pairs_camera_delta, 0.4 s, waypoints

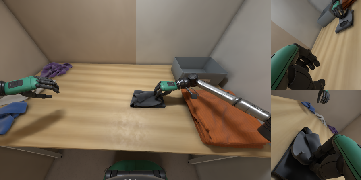R 140 40 589, -45 57 69, -89 -27 -36, 0, tips 16 39 124, 22 53 126, 2 51 128, -12 47 122, -28 50 109. L -413 17 451, 27 34 90, -81 58 3, 31, tips 15 -24 124, 21 -69 125, 4 -69 125, -13 -70 122, -28 -72 109. Base. Head 0 40. Camera 497, 0 -68 -73

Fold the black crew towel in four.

R: position x=+5 y=+3 z=+4 rotation rx=+0.0 ry=-0.4 rz=+0.3 thumb thumb_x=+5 thumb_y=+39 thumb_z=-23 index index_x=-3 index_y=-25 index_z=-13 middle middle_x=+3 middle_y=-16 middle_z=-10 ring ring_x=+0 ring_y=+1 ring_z=+0 little little_x=+0 little_y=+1 little_z=+0 | L: position x=+0 y=+0 z=+0 grip=+1 thumb thumb_x=+0 thumb_y=+0 thumb_z=+0 index index_x=+0 index_y=+0 index_z=+0 middle middle_x=+0 middle_y=+0 middle_z=+0 ring ring_x=+0 ring_y=+0 ring_z=+0 | base forward=+0 left=+0 turn_left=+0.0 | head pan=+0.0 tilt=-0.1
